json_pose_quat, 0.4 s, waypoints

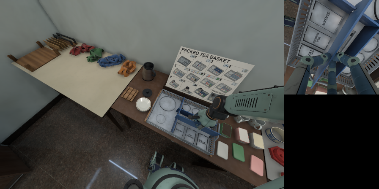R 339 17 105, 0 -3 -100, 100 -3 0, 0, tips 0 -9 146, 5 4 145, -4 4 145. Base. Head 28 58. Camera 34 243 698, 47 25 -85, 48 -88 0
{"arm": {"position": [0.339, 0.017, 0.105], "rotation": [0.012, 0.716, 0.698, -0.010], "gripper": 0.000, "thumb": [0.000, -0.009, 0.146], "index": [0.005, 0.004, 0.145], "middle": [-0.004, 0.004, 0.145]}, "base": [0.000, 0.000, 0.000], "head": [0.495, 1.007]}

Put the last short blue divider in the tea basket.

{"arm": {"position": [0.339, 0.017, 0.095], "gripper": 0.040, "thumb": [0.000, 0.020, 0.124], "index": [-0.027, -0.016, 0.112], "middle": [0.028, -0.017, 0.111]}}
